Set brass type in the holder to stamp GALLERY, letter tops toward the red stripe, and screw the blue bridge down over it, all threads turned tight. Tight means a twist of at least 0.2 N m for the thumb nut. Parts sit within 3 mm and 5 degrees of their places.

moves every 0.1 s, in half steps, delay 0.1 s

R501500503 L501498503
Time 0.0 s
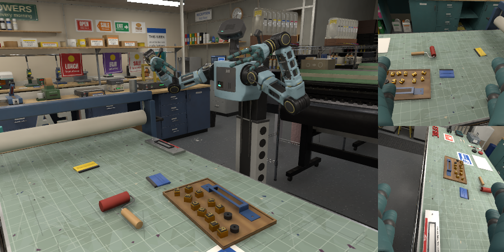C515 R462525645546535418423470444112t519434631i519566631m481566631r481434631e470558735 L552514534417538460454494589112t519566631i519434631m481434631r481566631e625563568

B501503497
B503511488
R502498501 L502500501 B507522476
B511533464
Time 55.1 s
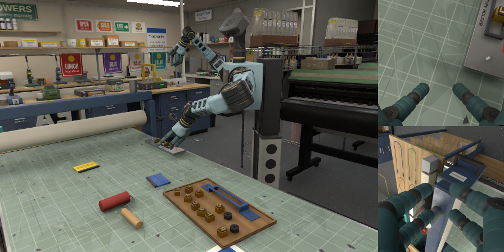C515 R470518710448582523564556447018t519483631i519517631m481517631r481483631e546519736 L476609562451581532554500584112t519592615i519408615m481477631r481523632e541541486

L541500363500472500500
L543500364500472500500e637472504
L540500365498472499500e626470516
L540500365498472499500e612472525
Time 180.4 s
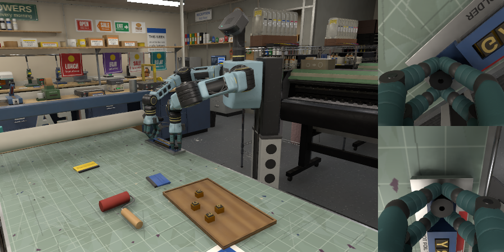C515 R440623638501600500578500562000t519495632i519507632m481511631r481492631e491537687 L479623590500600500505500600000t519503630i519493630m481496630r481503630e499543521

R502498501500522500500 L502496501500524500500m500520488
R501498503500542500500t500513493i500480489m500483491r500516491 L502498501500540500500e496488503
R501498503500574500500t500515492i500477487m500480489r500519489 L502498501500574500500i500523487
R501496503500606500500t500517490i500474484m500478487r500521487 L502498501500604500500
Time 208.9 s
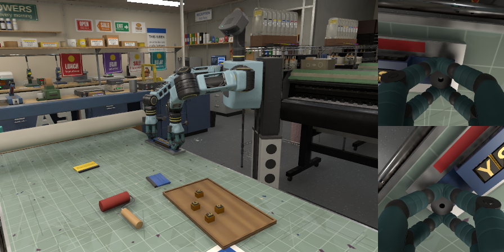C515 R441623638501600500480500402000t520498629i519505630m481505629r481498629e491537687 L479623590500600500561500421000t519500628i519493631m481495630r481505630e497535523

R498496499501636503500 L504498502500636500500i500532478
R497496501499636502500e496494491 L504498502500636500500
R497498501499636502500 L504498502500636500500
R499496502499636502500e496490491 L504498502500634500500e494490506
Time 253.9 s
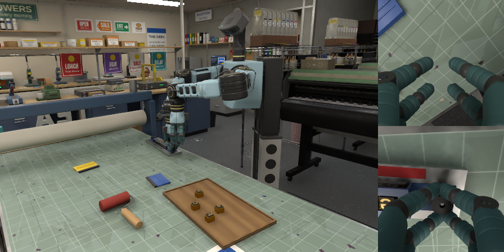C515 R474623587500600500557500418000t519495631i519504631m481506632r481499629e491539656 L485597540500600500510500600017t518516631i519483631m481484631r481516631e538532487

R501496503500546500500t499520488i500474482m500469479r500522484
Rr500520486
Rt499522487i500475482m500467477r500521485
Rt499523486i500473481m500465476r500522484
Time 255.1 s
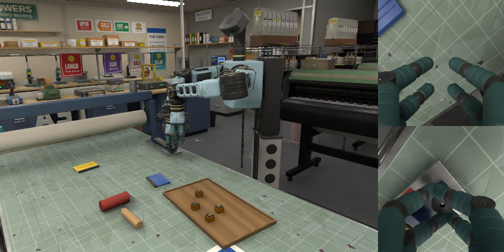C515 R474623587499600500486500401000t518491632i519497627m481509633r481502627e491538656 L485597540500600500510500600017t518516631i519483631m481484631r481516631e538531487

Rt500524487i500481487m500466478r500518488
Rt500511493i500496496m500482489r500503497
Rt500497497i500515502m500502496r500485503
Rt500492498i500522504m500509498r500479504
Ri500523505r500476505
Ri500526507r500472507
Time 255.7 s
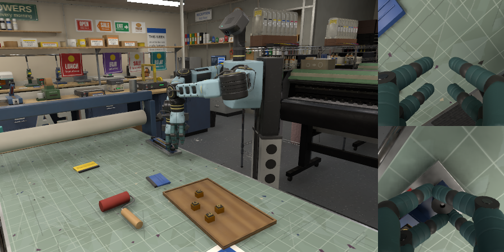C515 R474623587499600501486500401000t518484631i519498624m481515631r481501624e491538656 L485597540500600500510500600017t518516631i519483631m481484631r481516631e538531487

Ri500529507r500471507
R500502500500502500500i500525505r500489503
R501502503i500507501r500496501
Ri500496500r500497501
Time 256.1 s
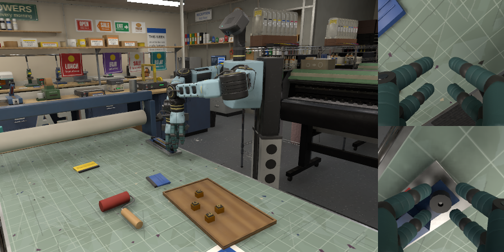C515 R474622586499600501485500401029t518482631i519527632m481519631r481479631e491538655 L485597540500600500510500600017t518516631i519483631m481484631r481516631e538531487

Ri500492499r500498501
Ri500493499
hold
Rr500496502
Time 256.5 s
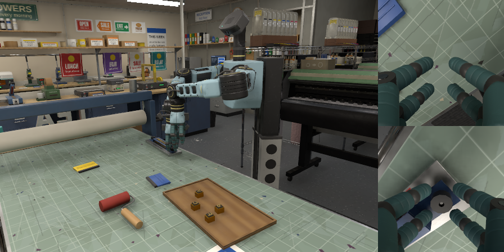C515 R474622586499600501485500401022t518481631i519520631m481519631r481481631e491538655 L485597540500600500510500600017t518516631i519483631m481484631r481516631e538531487

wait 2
Rt500493500i500506500m500507500r500489501
Rr500487501
Rr500486500
Rr500486501
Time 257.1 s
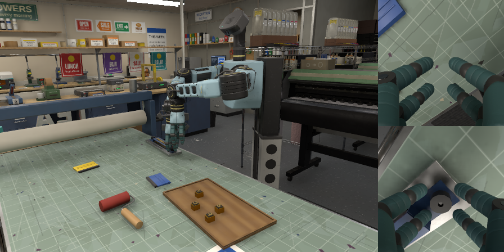C515 R474622586499600501485500401032t518476631i519524631m481524631r481480631e491538655 L485597540500600500510500600017t518516631i519483631m481484631r481516631e538531487

Rr500485501
Rr500485501
R501494507r500485501
R501484507r500484501
R500464509
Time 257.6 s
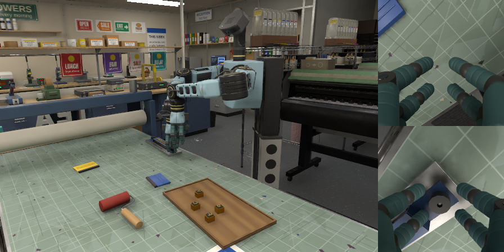C515 R475622586499600500485500401035t518475631i519526631m481526631r481476630e491538655 L485597540500600500510500600017t518516631i519483631m481484631r481516631e538531487

R501440510r500486501
R513420518e495450527 Le502500501
R532408529r500500501e495438538
R554410543r500509500e497434555
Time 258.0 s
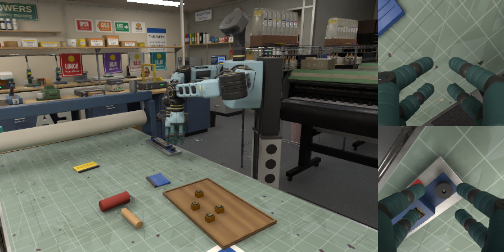C515 R475612588499600500485500401035t518475631i519526631m481526631r481463631e490533658 L484597541500600500510500600017t518516631i519483631m481484631r481516631e538531487

R571418557r500511500e500438566
R572440560
R559464551
R537484532
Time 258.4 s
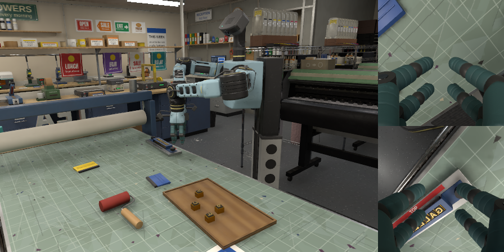C515 R486599597498600500485500401035t518475631i519526631m481526631r481473631e490522669 L485597540500600500510500600017t518516631i519483631m481484631r481516631e538531487

R519494515
R508498507
hold
hold
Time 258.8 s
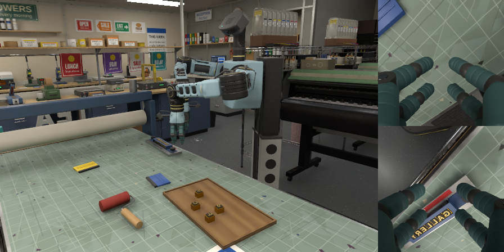C515 R489597599499600500485500401035t518475631i519526631m481526631r481474631e490520672 L485597540500600500510500600017t518516631i519483631m481484631r481516631e538531486

hold
hold
hold
hold
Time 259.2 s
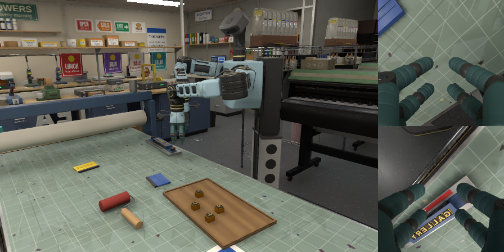C515 R489598599499600501485500401035t518475631i519526631m481526631r481474631e490520673 L485597540500600500510500600017t518516631i519483631m481484631r481516631e538531487

hold
hold
hold
hold
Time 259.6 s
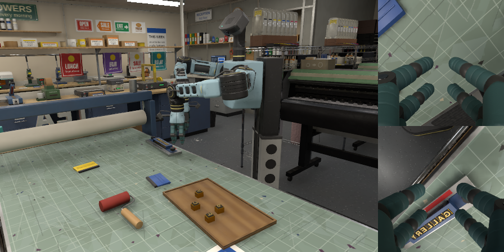C515 R489598599499600501485500401035t518475631i519526631m481526631r481474631e490520673 L485597540500600500510500600017t518516631i519483631m481484631r481516631e538531487

done
